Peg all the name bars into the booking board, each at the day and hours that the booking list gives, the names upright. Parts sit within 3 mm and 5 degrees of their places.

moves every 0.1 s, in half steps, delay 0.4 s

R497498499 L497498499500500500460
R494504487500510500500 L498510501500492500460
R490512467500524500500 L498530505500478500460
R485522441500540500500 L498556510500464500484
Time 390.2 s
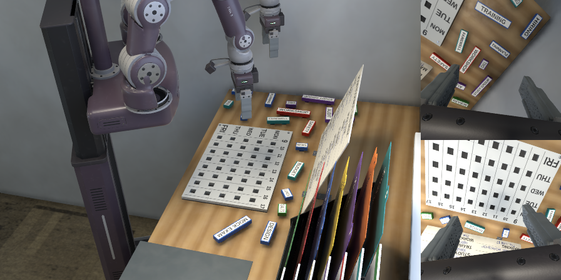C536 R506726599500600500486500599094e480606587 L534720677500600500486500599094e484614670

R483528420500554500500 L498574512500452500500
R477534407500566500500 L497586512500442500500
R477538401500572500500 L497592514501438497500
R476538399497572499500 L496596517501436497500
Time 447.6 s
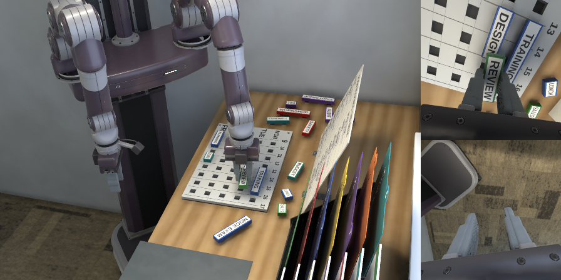C536 R412759558500600500498500400042e413633555 L503767563501600501598500481024e494644590

hold
hold
L502504504
L504510505
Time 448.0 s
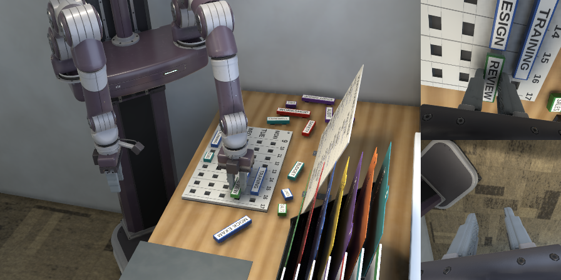C536 R412759558500600500498500400042e413633555 L499771559500600500595500470024e491649587

L503514503
L501512502
L499512503
L499512503
hold
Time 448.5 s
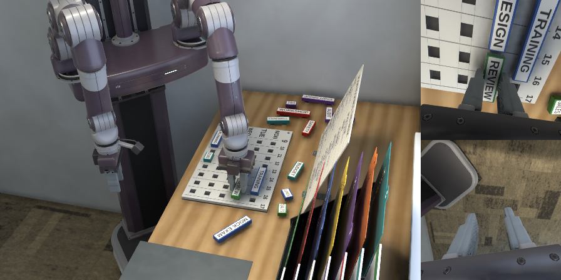C536 R412759558500600500498500400042e413633555 L500772560500600500595500470024e491650587

hold
hold
L499502503500500500511
hold
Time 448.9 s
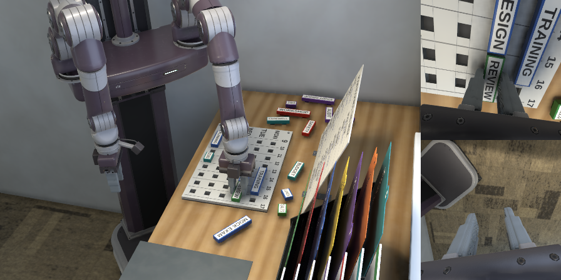C536 R412759558500600500498500400042e413633555 L500775560500600500595500470024e491653586

hold
hold
L501486502
L502466499
L512456493500498500500
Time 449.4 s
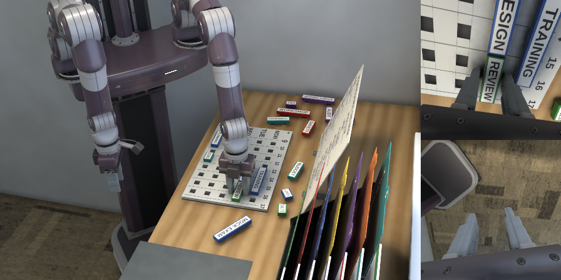C536 R412759558500600500498500400042e413633555 L500775560500600500595500470035e491654586

L528462484500496500500
L546476471501492502507
L562490458501490502500
L571496452500490500500
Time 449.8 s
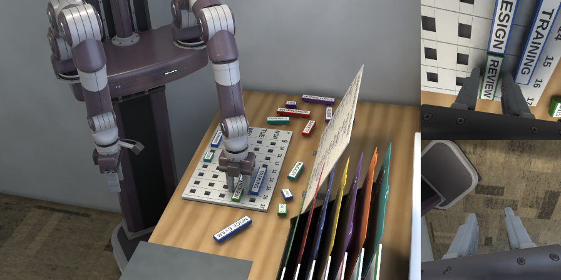C536 R412759558500600500498500400042e413633555 L500772559500600500595500470035e491651587

L574498450499490498500
L570498455499488498500
L562500458499488498500
L552502464499490498500
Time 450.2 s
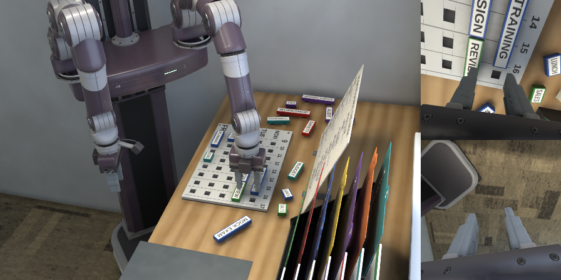C536 R412759558500600500498500400042e413633555 L509767553499600500597501475042e496650587

L539506474
L522506486497496499500
L508504494
hold
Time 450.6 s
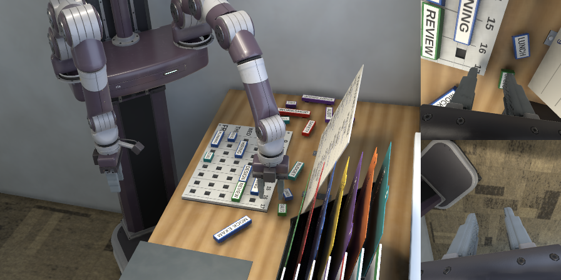C536 R412759558500600500498500400042e413633555 L525767542500600501599500484042e504661586

hold
L499498503500500500500
hold
hold
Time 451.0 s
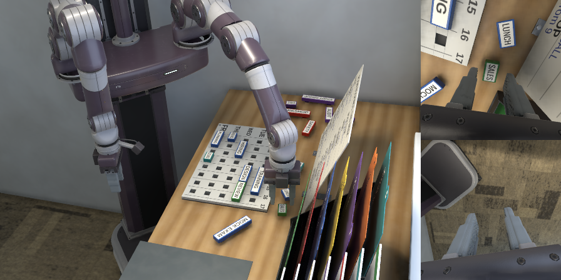C536 R412759558500600500498500400042e413633555 L529768539500600500599500486042e506664586

L496518502
L496538502
L497538503
L499524503
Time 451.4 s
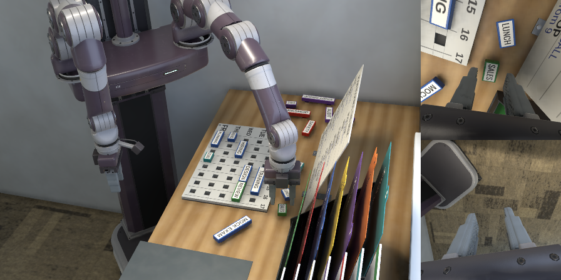C536 R412759558500600500498500400042e413633555 L530768539500600500599500486042e506664586

L501512502
hold
hold
L498496501500500500460
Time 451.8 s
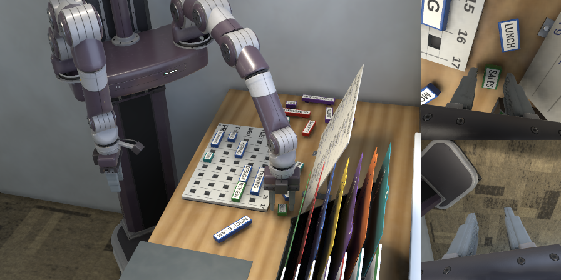C536 R412759558500600500498500400042e413633555 L529774539500600500599500486042e506670585

L498498501500500500460
L499498503500500500476
hold
L499494503
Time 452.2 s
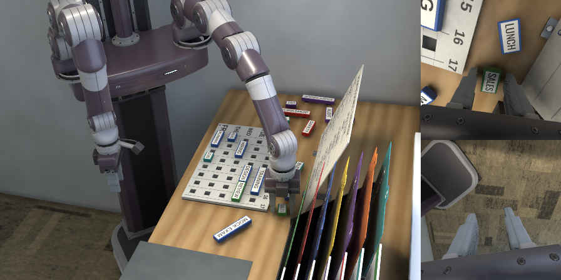C536 R412759558500600500498500400042e413633555 L529776539500600500599500486038e506672586

L498476505
L498458510
L496450530500502500500
L493456555500504500500
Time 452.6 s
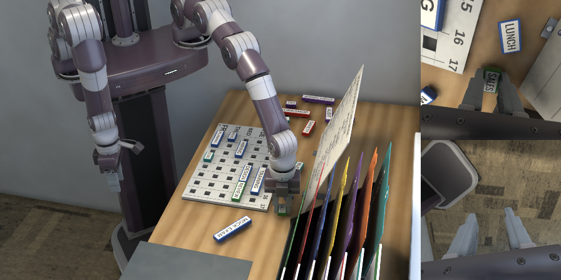C536 R412759558500600500498500400042e413633555 L529776539500600500599500486024e506672586

L492468582502506499500
L491482600503508501500
L490494607503508501500
L490498609503508501500
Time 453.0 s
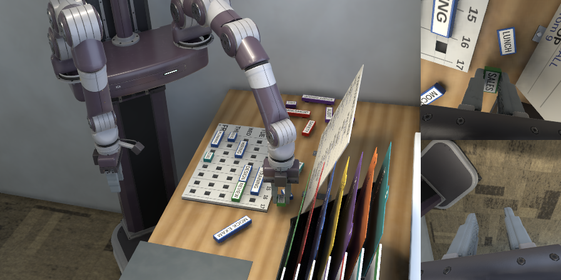C536 R412759558500600500498500400042e413633555 L529767545500600499599500485024e506658588

L489498610503510501500
L489498610500510500500
L489500610500508500500
L490500607502508499500
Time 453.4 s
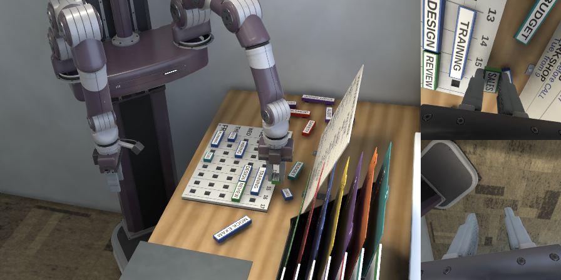C536 R412759558500600500498500400042e413633555 L527765563500600499598500480024e508649593

L491508591503508501500
L492516571503506501500
L494522546
L497522523
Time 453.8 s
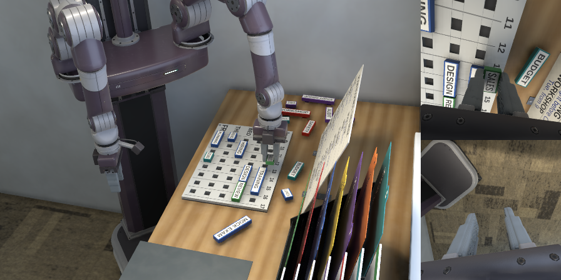C536 R412759558500600500498500400042e413633555 L525765586500600499597500474024e511642602

L498514510
L499504503
hold
hold
